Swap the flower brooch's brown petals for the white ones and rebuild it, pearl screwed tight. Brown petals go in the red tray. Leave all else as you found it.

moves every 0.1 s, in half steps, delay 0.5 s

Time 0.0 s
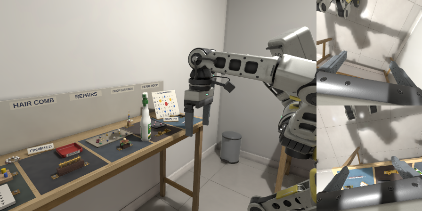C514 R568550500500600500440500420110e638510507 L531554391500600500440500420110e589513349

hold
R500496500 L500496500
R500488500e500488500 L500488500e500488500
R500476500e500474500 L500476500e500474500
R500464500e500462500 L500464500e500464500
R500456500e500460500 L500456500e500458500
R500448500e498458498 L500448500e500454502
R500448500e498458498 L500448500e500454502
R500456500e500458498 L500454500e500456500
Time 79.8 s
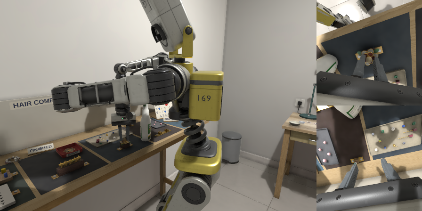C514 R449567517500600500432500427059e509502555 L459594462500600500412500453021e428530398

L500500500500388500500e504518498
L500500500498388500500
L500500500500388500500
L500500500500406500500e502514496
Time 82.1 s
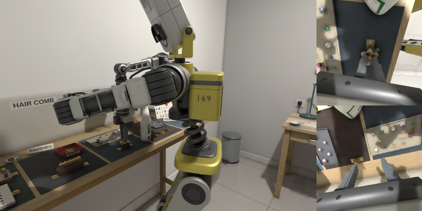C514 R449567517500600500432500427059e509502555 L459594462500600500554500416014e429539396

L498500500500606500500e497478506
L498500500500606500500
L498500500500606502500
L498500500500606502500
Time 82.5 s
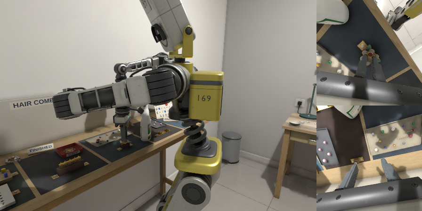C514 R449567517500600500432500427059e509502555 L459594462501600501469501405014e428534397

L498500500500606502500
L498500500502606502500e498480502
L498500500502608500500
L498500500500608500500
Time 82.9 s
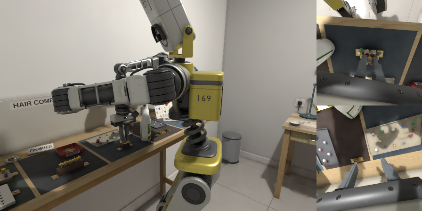C514 R449567517500600500432500427059e509502555 L459594462501600500415501447014e428531397

L498500500500606502500
L498500500502606502500
L498500500502606502500
L498500502502606502500e500484504
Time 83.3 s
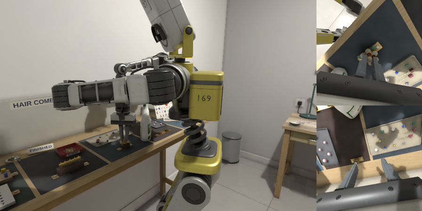C514 R449567517500600500432500427059e509502555 L459594462501600501406500533014e427527398

L498500502500606502500
L498500502500606500500
L498500502502608500500
L498500502502608500500
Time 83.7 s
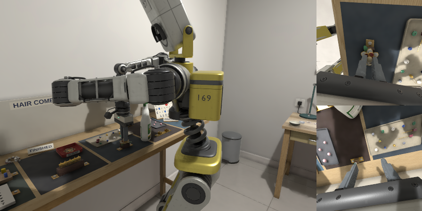C514 R449567517500600500432500427059e509502555 L459594462501600500449500586014e427525399

L500500502502606502500e500482504
L500500502502606502500
L500500502502608500500
L500500502500606500500
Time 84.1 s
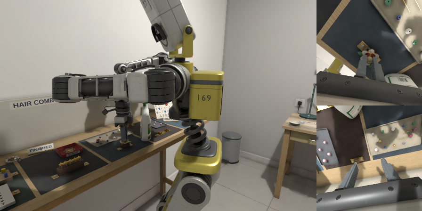C514 R449567517500600500432500427059e509502555 L459594462501600500525500597014e427523399

L500500500500606500500
L500500500502600500500
L500500500502562500500
L500500500500522500500
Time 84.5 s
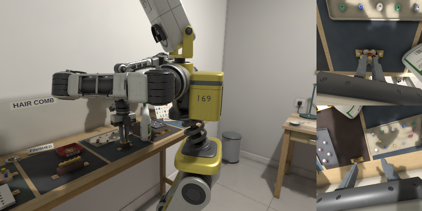C514 R449567517500600500432500427059e509502555 L459594462500600500587500549014e427520400

hold
hold
L500500500500500500510
L500500500500500500507
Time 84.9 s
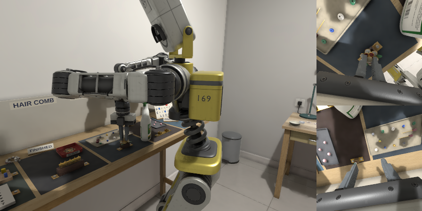C514 R449567517500600500432500427059e509502555 L459594462500600500597500474014e427519400

hold
L500500500500470500500e500494502
L500500500500426500500
L500500500500398500500
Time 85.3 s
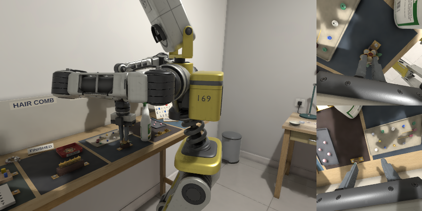C514 R449567517500600500432500427059e509502555 L459594462500600500594500465014e427519400

L500500500500390500500
L500500500500388500500e498506496
L500500500500388500500
L500500500500388498500
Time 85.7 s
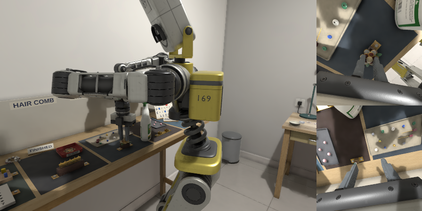C514 R449567517500600500432500427059e509502555 L459594462500600500596500473021e427519400

L500500500500388498500
L500500500498388500500e500506500
L500500500498388500500
L500500500500388500500
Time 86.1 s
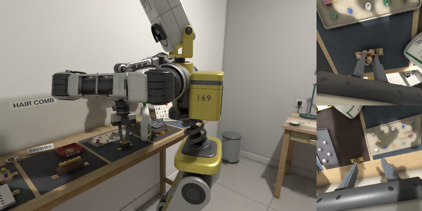C514 R449567517500600500432500427059e509502555 L459594462500600501587500549021e427520400

L500500500500386500500
L500500500500386500500e500510498
L500502500500388500500
L500500500500388498500
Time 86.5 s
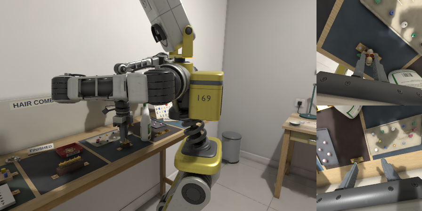C514 R449567517500600500432500427059e509502555 L459594462500600500522500598021e427523399

L500500500500388498500e500512496
L500500500498388500500
L500500500498388500500
L500500500500388500500
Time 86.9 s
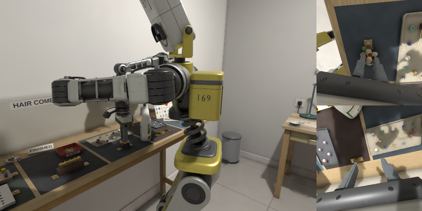C514 R449567517500600500432500427059e509502555 L459594462500600500442500581021e427525399

L500500500500388500500e500510496
L500500500500388500500
L500500500500388500500
L500500500500388498500
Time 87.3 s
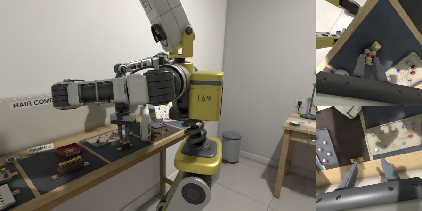C514 R449567517500600500432500427059e509502555 L459594462500600500400500501021e427529398

L500500500500388498500e502516496
L500500500500388500500
L502500500500388500500
L502500500500388500500
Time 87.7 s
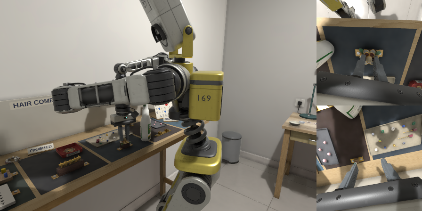C514 R449567517500600500432500427059e509502555 L459594462500600500425500434021e428531398

L500502500500388500500e504516498
L500500500500410500500
L500500500500442500500
L500500500500472500500
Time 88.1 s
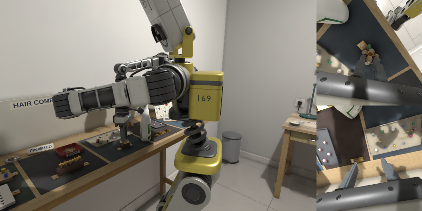C514 R449567517500600500432500427059e509502555 L459594462500600500499500400021e428535397

L500500500500490500500
hold
L500500500500500500479
hold
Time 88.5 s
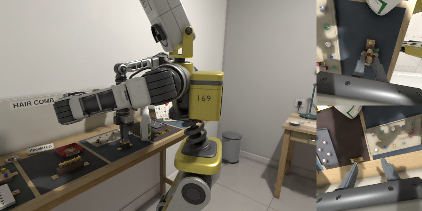C514 R449567517500600500432500427059e509502555 L459594462500600501569500428021e429539396

hold
hold
hold
hold
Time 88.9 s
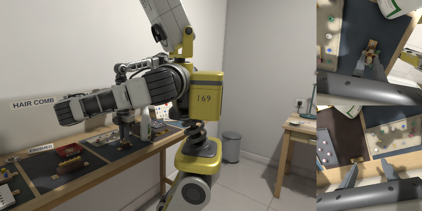C514 R449567517500600500432500427059e509502555 L459594462500600501578500438021e429540396

L500500500500544500500
L500500500500590500500
L500500500500606500500
L500500500500606500500e495476505
L500500500500606500500
L500500500500606500500
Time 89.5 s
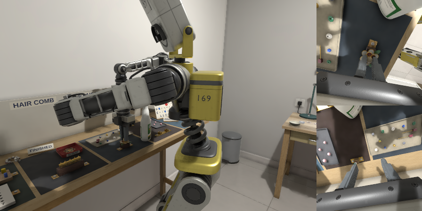C514 R449567517500600500432500427059e509502555 L459594462500600501578500437014e429540396

L500500500500606500500
L500500500500606500500e496476504
L500500500502608500500
L500500500502608500500
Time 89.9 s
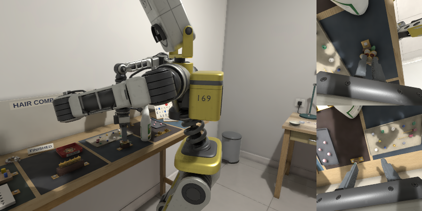C514 R449567517500600500432500427059e509502555 L459594462500600500517500402014e429536397

L498500500500606502500
L500500502500606502500
L500500500500606500500
L500500500500606500500e498484502
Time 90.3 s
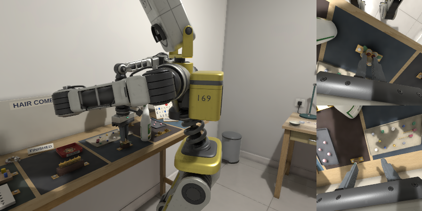C514 R449567517500600500432500427059e509502555 L459594462501600500442500418014e428532397

L498500500500606500500
L500500500502608500500
L500500500502606500500
L500500500500606502500e499482506
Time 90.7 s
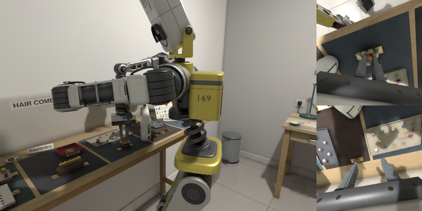C514 R449567517500600500432500427059e509502555 L459594462500600500401500484014e427529398

L500500502500606502500
L500500500500608500500
L500500500502608500500
L500500500502606500500
